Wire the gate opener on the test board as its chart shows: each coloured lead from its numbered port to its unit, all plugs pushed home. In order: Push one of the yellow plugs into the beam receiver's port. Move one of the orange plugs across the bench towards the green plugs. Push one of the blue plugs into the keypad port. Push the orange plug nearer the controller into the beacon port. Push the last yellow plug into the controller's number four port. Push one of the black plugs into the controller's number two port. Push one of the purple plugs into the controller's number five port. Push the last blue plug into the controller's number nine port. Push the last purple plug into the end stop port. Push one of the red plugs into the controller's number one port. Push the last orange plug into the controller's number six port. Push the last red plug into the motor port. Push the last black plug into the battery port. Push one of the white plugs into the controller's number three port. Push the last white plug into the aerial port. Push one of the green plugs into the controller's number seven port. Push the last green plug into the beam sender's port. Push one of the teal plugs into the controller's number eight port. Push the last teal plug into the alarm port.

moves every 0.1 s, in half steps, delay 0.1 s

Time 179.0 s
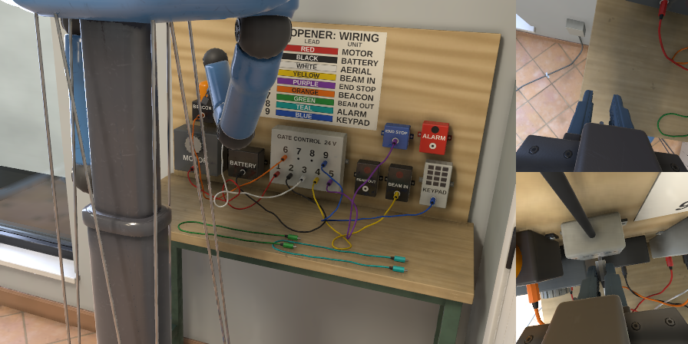C520 R480611686518588545593500464013e488595590 L406633648513592536594500465027e403616556

R506500520
R507500523
R508500524
hold
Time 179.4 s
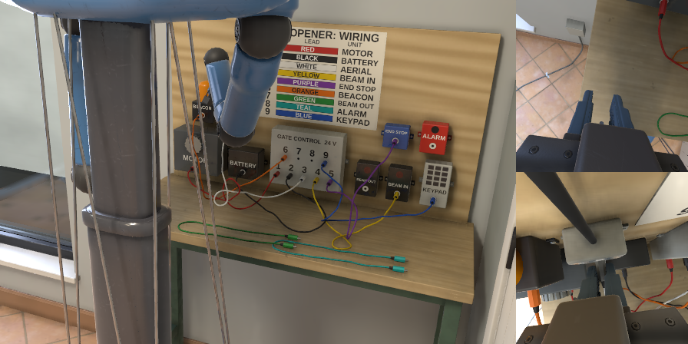C520 R481611687518588544593499464013e488594592 L406633648514592536594500465027e403616556

hold
R504500511
R500500504
R498500499
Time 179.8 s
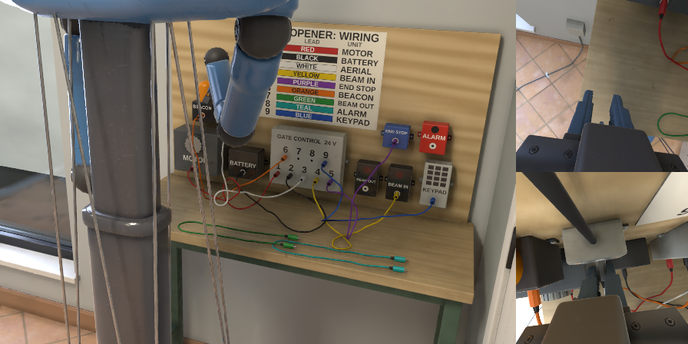C520 R481611687518588545593499464013e488595591 L406633648514592536594500465027e403616556

R497500496
R497500496
hold
hold
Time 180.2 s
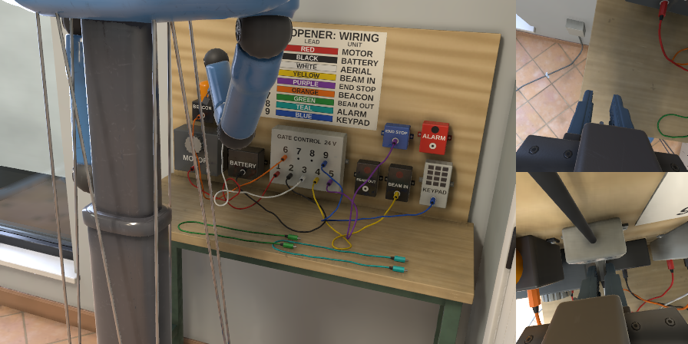C520 R481611687518587546593500464013e488596590 L406633649513592536594500465027e403616557

R498500499
R499500502500500500511
hold
hold
hold
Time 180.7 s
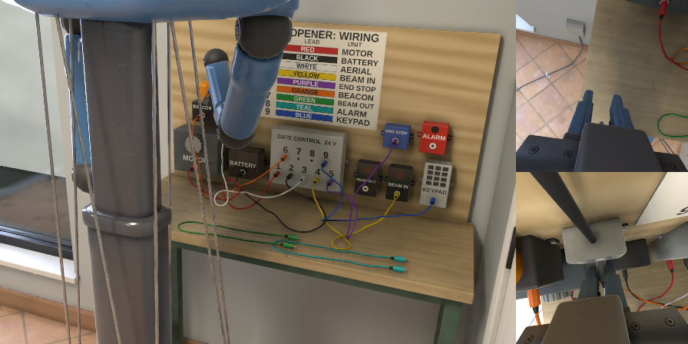C520 R481611687518587546593500464022e488595590 L406633648513592536594500465027e403616556

R499496497
R493482481
R487468463
R483458443499504502500
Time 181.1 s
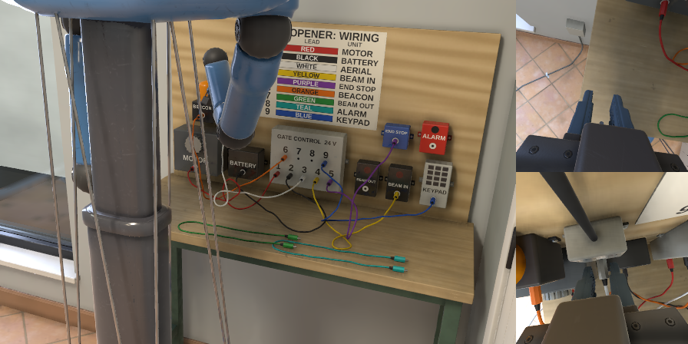C520 R479609684518587546593500464024e487596589 L406633648513592536594500465027e403616556

R480456426499510502503
R483464410504518500500
R492478396511524501500
R505494392516526503500
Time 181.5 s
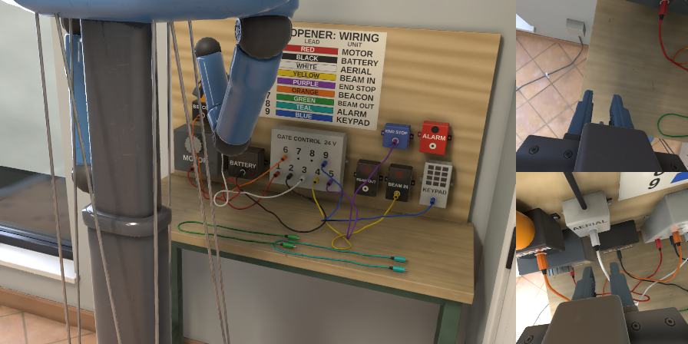C520 R476601667522586547589502455026e485602580 L406633648514592536594500465027e403616556

R521510392520528505500
R539524396517532506500
R550534400513534506500
R559542409507538508500
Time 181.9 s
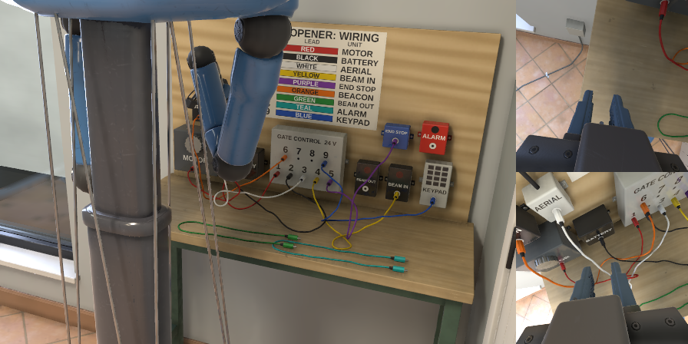C520 R481603644529580552577513438027e490613559 L406633648514592536594500465027e403616556

R567548417505540509500
R571552421502542510500
R575556423499544511500
R575560427497544512500
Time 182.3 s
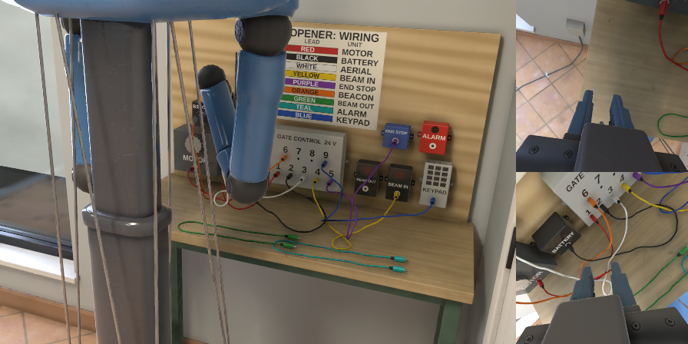C520 R496614626538581545554520418027e500617540 L406633648514592536594500465027e403616556

R573564431494546513500
R571568434490546511500
R572572437486548511500
R567578443483548512500
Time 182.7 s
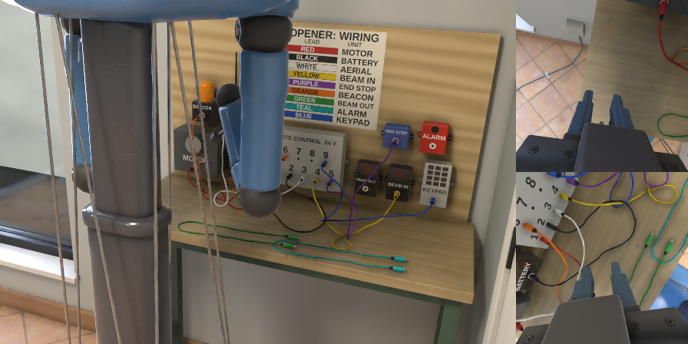C520 R512629610542587526521519404027e504617527 L406633648514592536594500465027e403616556

R561582447481548511500
R553586454479546508500
R544586463479542508500
R531580473487532505500
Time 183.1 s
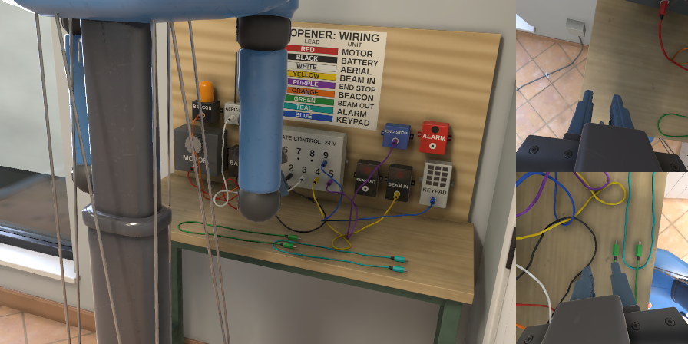C520 R525648599540592497484504401027e503617525 L406633648514592536594500465027e403616556

R519570483496522503500
R511558490500512500500
R504544495500504500500
R501524498
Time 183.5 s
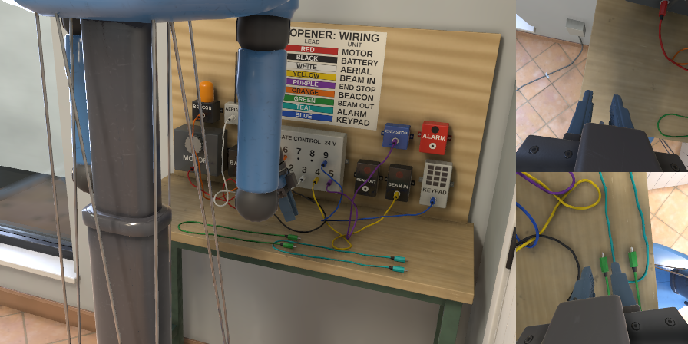C520 R529662596537592488469500405027e502617524 L406633648513592536594500465027e403616556

hold
hold
hold
hold
R500506500500500500495
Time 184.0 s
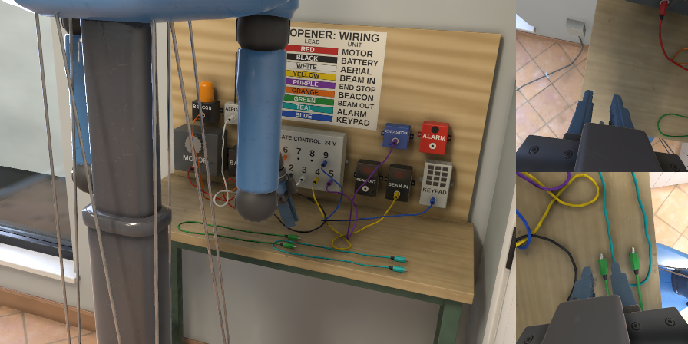C520 R529664596537592488469500405027e502617523 L406633648513592536594500465027e403616556

R501512503
R501512503
R501514503
R501522503
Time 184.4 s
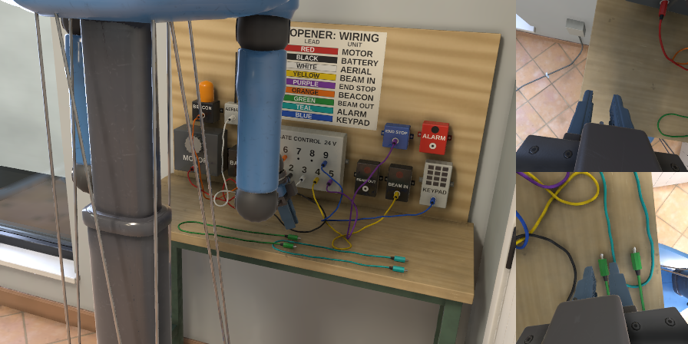C520 R529667596537592488469500405022e502617524 L406633648513592536594500465027e403616556

R499530502
R499530502
R500524500
R500516500
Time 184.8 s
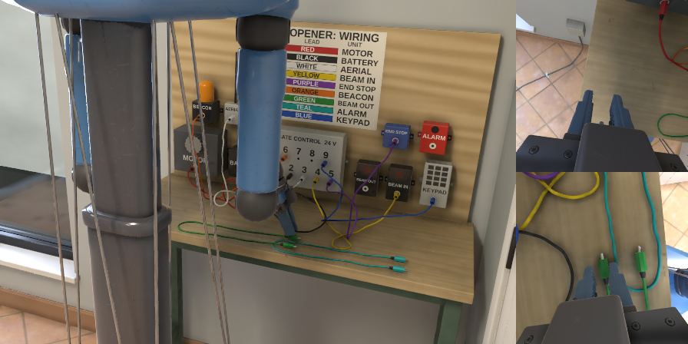C520 R529673597537592488469500405022e502617524 L406633648513592536594500465027e403616556

R500510500
hold
hold
R500504500502500501478
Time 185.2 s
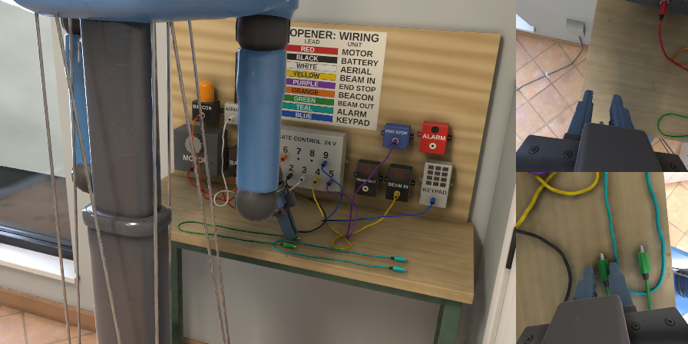C520 R529674597537592488469500405022e502617524 L406633648514592536594500465027e403616556

hold
hold
hold
hold
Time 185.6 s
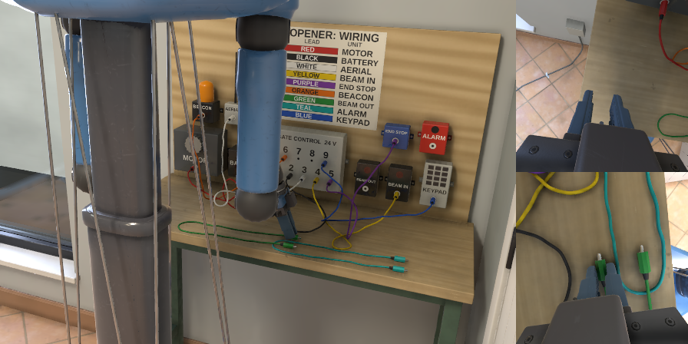C520 R529675597537592488469500405013e502617524 L406633648513592536594500465027e403616556

hold
hold
hold
R501478503500498500500
R500452504500492500500
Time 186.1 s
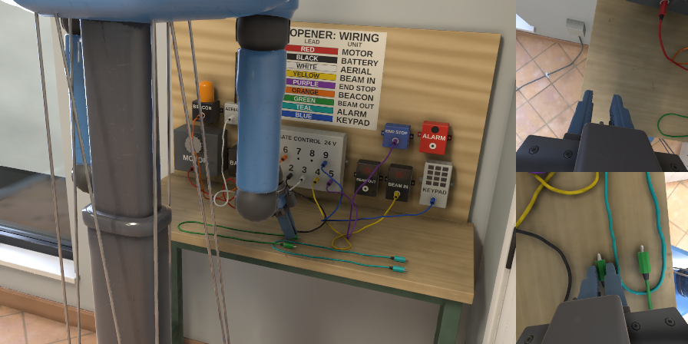C520 R529673597537592489470500405013e502617524 L406633648513592536594500465027e403616556

R500428513500476500500
R500412522498458499500
R501406531498444499500
R498406541500436500500
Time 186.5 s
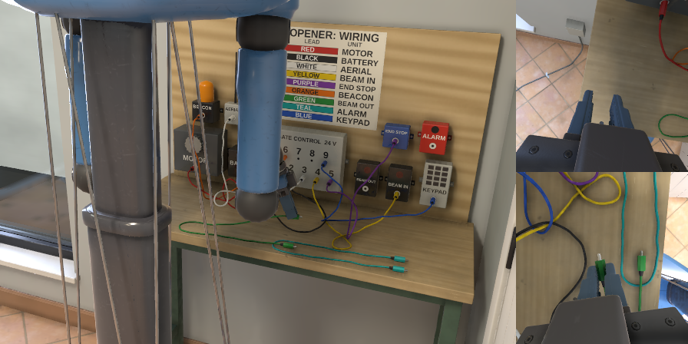C520 R529655602538592500499500400013e502617524 L406633648513592536594500465027e403616556

R497414552500434500500
R497424561500432500500
R499436571500432500500
R498446579500434500500
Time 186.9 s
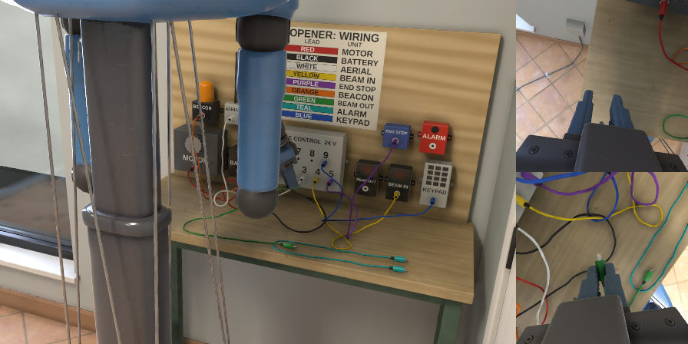C520 R529638615533592519548500412013e503617531 L406633648513592536594500465027e403616556

R500458589500434500500
R501472596500432500500
R504490602500436500500
R509504602500444500500
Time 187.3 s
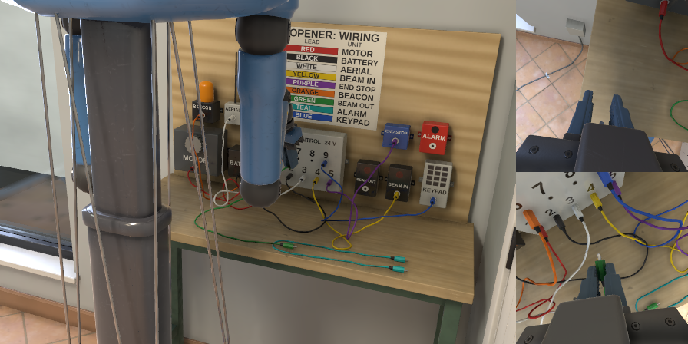C520 R529632635520593532584500446013e505616548 L406633648513592536594500465027e403616556

R515516589500460500500
R516524574500478500500
R513524555
R512518539502498501500
